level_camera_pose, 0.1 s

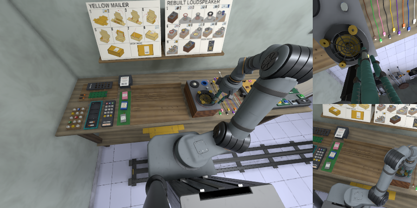R 426 621 412, 0 100 0, 90 0 44, 35. Base. Camera 1613, 0 85 53, 100 0 0
R606655353500600500590500544035 B500500500

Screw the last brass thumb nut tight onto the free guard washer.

R606655353500600500560500580035
